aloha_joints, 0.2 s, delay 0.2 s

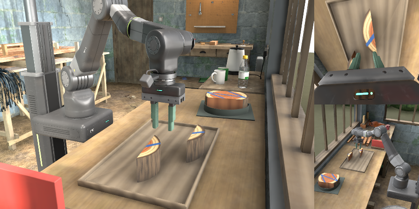R joints 26 52 48 0 80 -113, 619 -348 126, 0 1 -100, -100 5 0, 37. Torso joints 399. Base. Camera 861 -1008 402, -35 89 -29, 93 37 0
[0.459, 0.909, 0.835, 0.005, 1.399, -1.977, 0.34, 0.399, 0.000, 0.000, 0.000]

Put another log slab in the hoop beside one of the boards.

[0.528, 0.960, 0.748, 0.000, 1.432, -2.174, 0.34, 0.399, 0.000, 0.000, 0.000]
